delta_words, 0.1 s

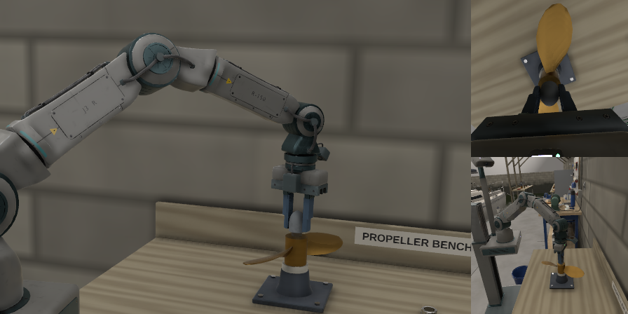R 142 356 1275, -1 100 0, 83 0 -56, 33. Camera 1337, 0 17 99, 100 -3 0

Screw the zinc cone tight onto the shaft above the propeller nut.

R right 0 cw 16 close 33
